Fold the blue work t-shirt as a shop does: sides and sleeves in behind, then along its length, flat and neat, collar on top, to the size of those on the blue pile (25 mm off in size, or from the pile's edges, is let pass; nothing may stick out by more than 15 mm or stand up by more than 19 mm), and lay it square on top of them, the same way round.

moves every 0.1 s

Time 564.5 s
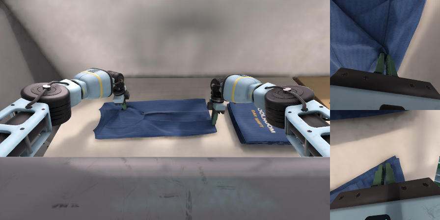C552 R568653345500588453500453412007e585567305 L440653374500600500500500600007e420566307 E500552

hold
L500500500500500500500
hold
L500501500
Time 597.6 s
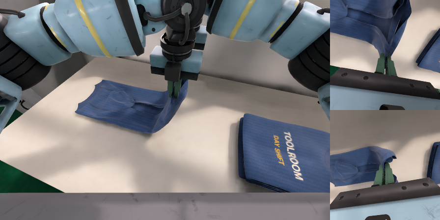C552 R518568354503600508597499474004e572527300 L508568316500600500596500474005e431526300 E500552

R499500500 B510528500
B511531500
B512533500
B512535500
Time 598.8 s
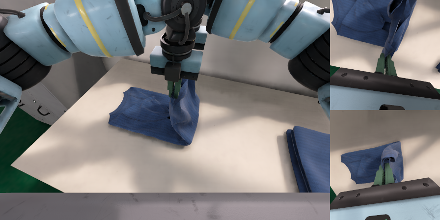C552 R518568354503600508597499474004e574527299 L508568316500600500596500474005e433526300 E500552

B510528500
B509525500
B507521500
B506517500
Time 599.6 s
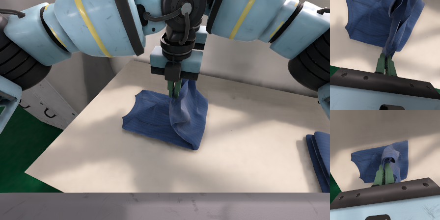C552 R518568354503600508597499474004e574527299 L508568316500600500596500474005e433526300 E500552

hold
hold
hold
hold
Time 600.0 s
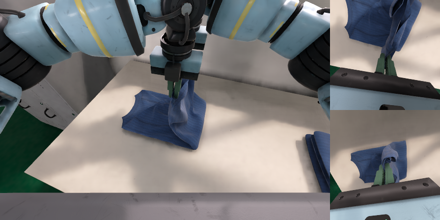C552 R518568354503600508597499474004e573527300 L508568316500600500596500474005e433527300 E500552

hold
hold
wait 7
R501500499 L501500499 B501502499
R502500499 L503500499 B501503499
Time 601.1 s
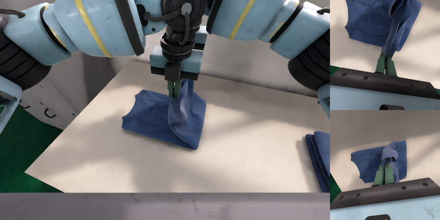C552 R518568354503600508597499474004e573527300 L508568316500600500596500474005e432527300 E500552

R502500499 L503500499 B501505498
R503500498500499500500 L504500498500499500500 B502506498
R504500498 L505500497 B503507497
R504500498 L505500498 B503508496
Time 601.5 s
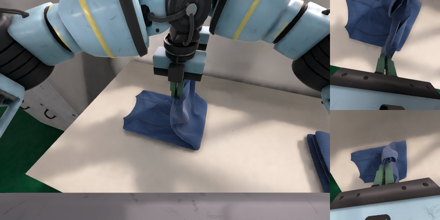C552 R519568353503600508597499475004e576527300 L510568315500600500597500475005e434526300 E500552

R506500498500499500500 L506500498500499500500 B503509496
R506500497 L507500497 B503510496
R506500497500499500500 L508500496500499500500 B504511495
R507500497 L508500496 B504513494
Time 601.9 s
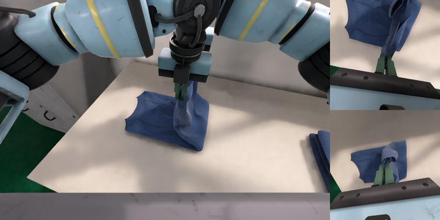C552 R521568352503600509597499476004e578528299 L512568314500600500597500476005e437526301 E500552

R507500497499499500500 L509500497500499500500 B504514494
R507500496 L509500496 B505514494
R508499496500499500500 L509499495500499499500 B505514494
R509500496500498500500 L511500496500498499500 B505515494
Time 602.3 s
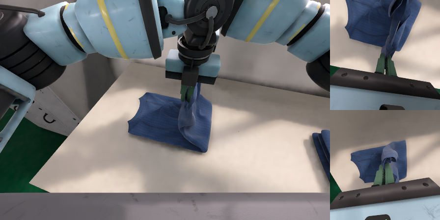C552 R525568350503600508598499478004e583528298 L517568312500600500597500477005e441526300 E500552

R509500496 L511500496 B505515493
R508500496500499500500 L510500496500499500500 B505516493
R509500496500499500500 L511500496500499500500 B506516493
R509500496500499500500 L511500496500498500500 B506516493
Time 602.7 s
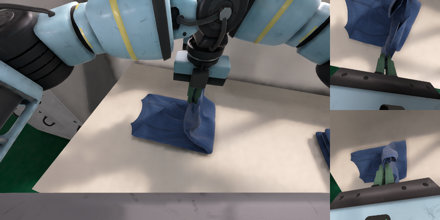C552 R529568349503600508598499480004e586528297 L521568311500600500598500479005e444526300 E500552

R509500497500498500500 L511500496 B505516493
R510500496 L511500496500499500500 B505516494
R509500495500499500500 L511500495500499500500 B505515494
R508500497500499500500 L510500496500499500500 B505515493
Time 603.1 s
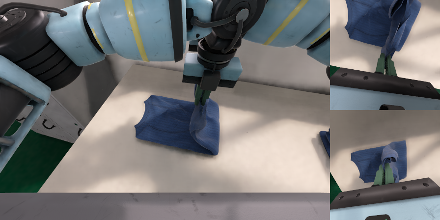C552 R533568347502600509598499482004e592528296 L526568309500600500598500481005e450525299 E500552

R509501498 L510500497500499500500 B505514493
R508500497500499500500 L510500497 B505514494
R508500496500498500500 L509500497500499500500 B505513495
R507500497 L509500497500498500500 B504513495
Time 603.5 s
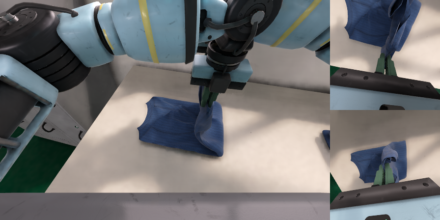C552 R536568346502600509599499484004e595529294 L530568307500600500598500482005e453525298 E500552

R507500498 L508500497 B504512495
R506500498 L507500497 B504511495
R505500498500499500500 L507499498 B503509496
R505500498 L506500498500499499500 B503508496
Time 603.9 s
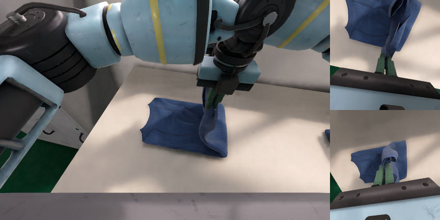C552 R539568345502600509599499485004e598529293 L534568306500600500599500484005e457525297 E500552

R505499498500499500500 L506500498 B502507497
R504499499 L504500499 B502506497
R502500499 L503500499 B502505498
R502500499 L503500499 B501504499
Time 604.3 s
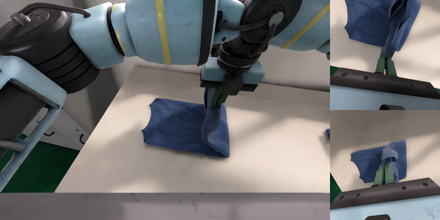C552 R541568344502600509599499486004e599529293 L535568305501600500599499485005e458525297 E500552

hold
hold
hold
hold
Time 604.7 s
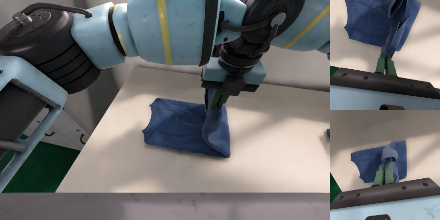C552 R541568344502600509599499486004e599529292 L536568305501600500599499485005e459525297 E500552

hold
hold
hold
R499501500 L499501500
R494506500500500498500 L494506500499500498500
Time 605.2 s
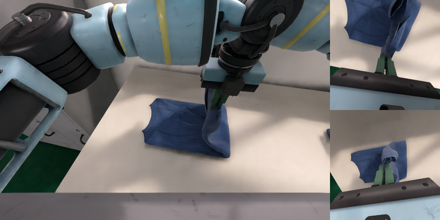C552 R541569344502600509599499486004e599529292 L535569305501600500599499485005e458525297 E500552

R488511501500500496500 L488511501499499497500
R485514502500501495500 L484513501499499496500
R485514501500501495500 L484514501499500496500
R485513501500500495500 L485514501499500496500
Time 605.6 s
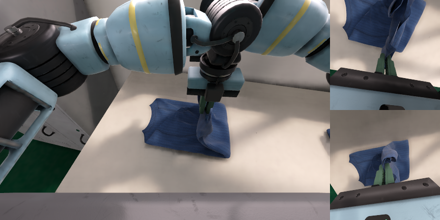C552 R535574344508599508599493485004e593531295 L530574306506600499599494486005e450529300 E500552

R485513501500500495500 L485513500498500495500
R485513501500500495500 L485513501498500495500
R485513501501500495500 L485514501499500496500
R485514501501500496500 L485514501499500496500
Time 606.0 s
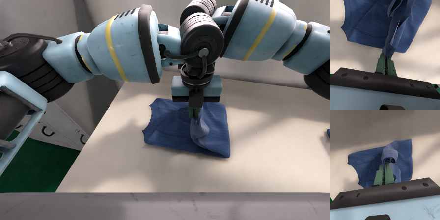C552 R528580345517598509598485485004e585532298 L523580306513599497598486486005e439535301 E500552

R485514502500501496500 L484513502499500496500
R485514502500500496500 L484514503499500497500
R484513502501500496500 L484514503500500497500
R484513503501500496500 L485514502499500497500
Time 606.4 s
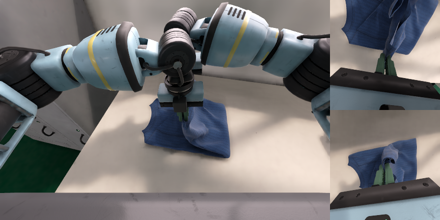C552 R521586346522597509597480485004e576534300 L516586307519598496597481486005e430540301 E500552

R484513503500500496500 L484513502499500496500
R484514502500500497500 L484514503499500496500
R485513502501500497500 L485513503499500497500
R492508502 L491508501
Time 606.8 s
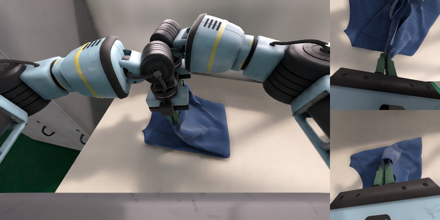C552 R515592347527596510596475485004e567537301 L509592308523597494596476486005e421546299 E500552

hold
R500500500
hold
hold
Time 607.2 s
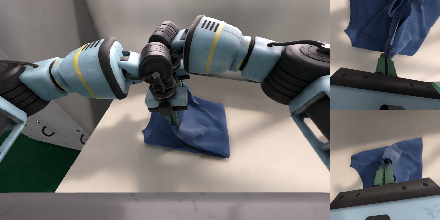C552 R514592347527596510596475485004e566537301 L509592308523597494596476486005e420546299 E500552

hold
hold
R502500499 L502500500 B500501500
R503500499 L503500500 B500502500
R503500499 L503500499 B501503501
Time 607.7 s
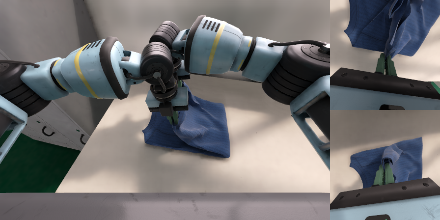C552 R515592347527596510596475485004e567537301 L510592308523597494596476486005e420546299 E500552

R504500499 L503500499501500499500 B501504501
R505500499 L505500499 B501504501
R507500499499501499500 L506500499 B501505501
R508499499 L508500498 B502506501
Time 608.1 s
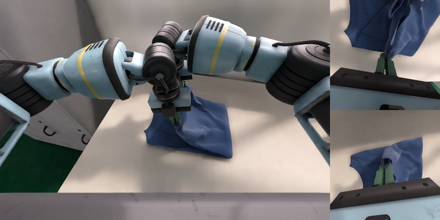C552 R517592346527596510595475484004e569537301 L512592308524597495596476486005e422546300 E500552

R508500499 L508500498 B502507501
R508500498 L508500499 B502508501
R510500497 L509500498 B502509501
R511499497 L510500497500501500500 B502509501
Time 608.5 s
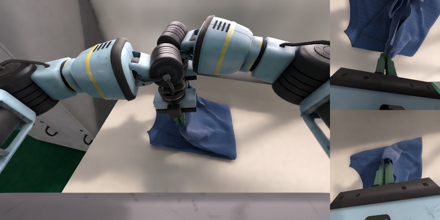C552 R521592345527596509595474484004e573537301 L515592307524597495596476486005e425546300 E500552

R511500498 L510500498 B502509502
R511500498500501500500 L511500498 B502510502
R511500497 L511500498 B502510502
R511500497 L511500497 B502510502
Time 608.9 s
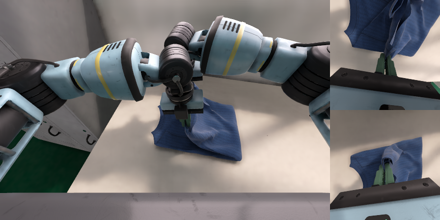C552 R525592344527596509595475484004e577537300 L519592306523597495596476485005e429546301 E500552

R512500497 L512499497 B502510502
R513500497 L512499497 B503511502
R512500497 L511500498500501500500 B503511502
R512500498500501500500 L511500498 B502510502
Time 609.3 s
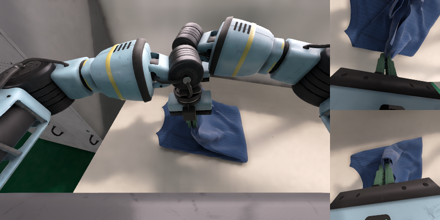C552 R531592343527596509595475483004e583537299 L525592305523597494596476485005e435546301 E500552

R512500498 L511500497 B502510501
R512500497 L512500497 B502510501
R510500497 L511500498 B502509502
R510500497 L509500498 B502509502
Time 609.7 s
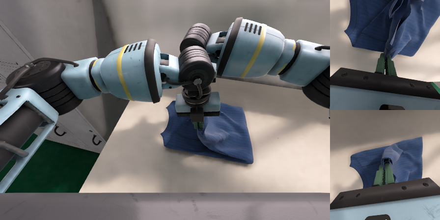C552 R536592342527596509595475483004e588537298 L530592304523597494596476485005e440546301 E500552

R510500497 L509500498 B502509501
R509500498 L509500498 B502508501
R508500498 L508500498500501499500 B502507501
R508500499500501500500 L507500498 B502506501
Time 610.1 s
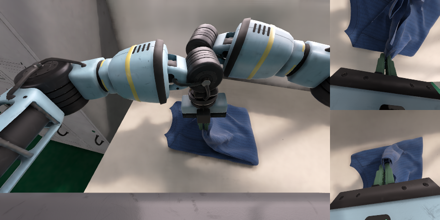C552 R540592341527596509595475483004e591537296 L533592303523597494596476484005e443546301 E500552

R507500499 L506500499 B501506501
R505500498 L506500499 B501505501
R504500498 L504500498 B501504501
R504500499 L503500499 B501503501
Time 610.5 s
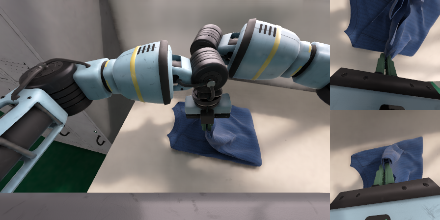C552 R543592340527596509595475482004e594537296 L536592302524597494596476484005e446546301 E500552

R503500500 L503500500
B500501500
hold
hold
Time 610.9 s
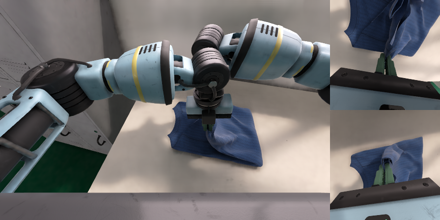C552 R543592340527596509595475482004e594537295 L537592302524597494596476484005e446546301 E500552

hold
hold
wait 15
R495506501499500499500 L495506501500500499500
R490512503498501498500 L489513503499500498500
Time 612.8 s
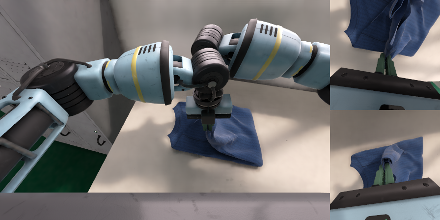C552 R542593340527596508595475482004e593538296 L536593302524597494595475484005e445546301 E500552

R486516504498501497500 L486516503499500497500
R486515504498500497500 L486515503499500497500
R488514503498500497500 L487514503499500498500
R488515503498501498500 L488515503499500498500
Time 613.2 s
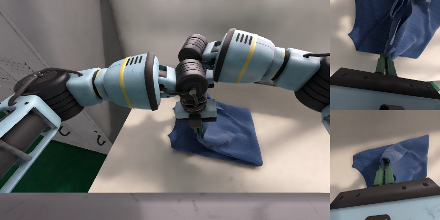C552 R537599342531595505594470482004e585541298 L530600303528596493595471484005e437551301 E500552

R488515503497501498500 L488515503499500497500
R487515503497500498500 L487515503499500497500
R487514503498500498500 L487515503500500497500
R487514503498500498500 L487515503500500497500
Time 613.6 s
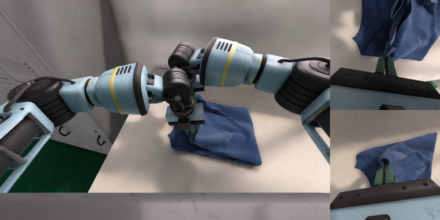C552 R531606343534594501593467483004e576545300 L525606305532594492593467484005e430556299 E500552

R489513503498500498500 L489513503
R491513502 L491512502499500499500
R492512502499500499500 L492511502
R492511501 L492511501500500499500
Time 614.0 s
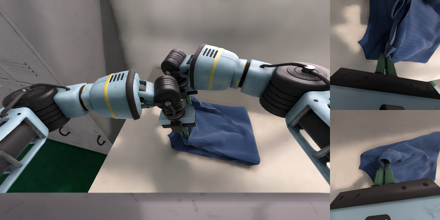C552 R527612344536593498592464483004e569548301 L520611306534594491593465485005e425560298 E500552

R491510502499501500500 L491511501500500499500
R491511502498501500500 L491511502500500499500
R492511502498500499500 L492511502500500499500
R492511502499500499500 L492512502
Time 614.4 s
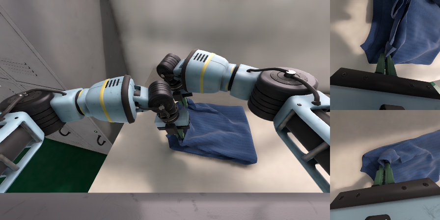C552 R524616345536593496592464483004e563551301 L517616306535593491592464484005e421563297 E500552

R492511501499500499500 L492511502499500499500
R493511501 L492510502
R495507501499500500500 L495507501500500499500
hold
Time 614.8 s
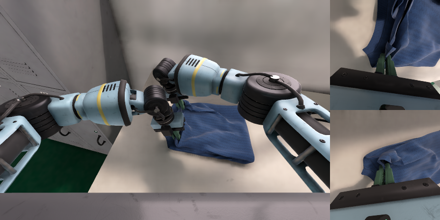C552 R521620345537593494591462484004e558553300 L514620307536593490592463485005e418565295 E500552

L500500500
R500500500
hold
hold
R499500501
